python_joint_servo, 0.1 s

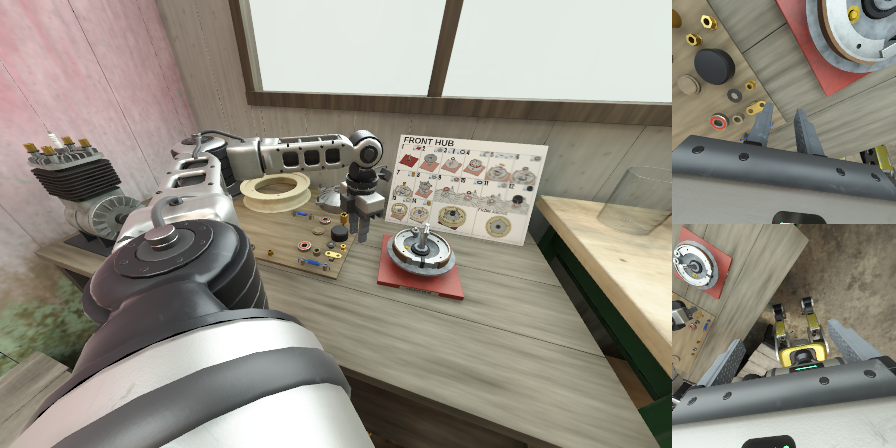R joints 163 -9 -133 53 -7 109 -135, 340 25 488, 0 0 -100, 0 -100 0, 110. L joints 91 87 -90 108 90 -91 19, 361 438 111, 0 1 -100, -3 -100 -1, 29. Torso joints 358. Base. Head 60 35. Camera 85 76 449, 42 71 -57, 86 -51 0
right.servo_j([2.839, -0.156, -2.323, 0.924, -0.123, 1.896, -2.357])
right.gripper.move(0.110)
left.servo_j([1.591, 1.524, -1.566, 1.883, 1.572, -1.596, 0.327])
left.gripper.move(0.029)
torso.move(0.358)
base.move(0.000, 0.000, 0.000)
head.move(1.040, 0.602)

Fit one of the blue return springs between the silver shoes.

left.servo_j([1.574, 1.605, -1.564, 1.937, 1.565, -1.580, 0.128])
head.move(1.038, 0.601)
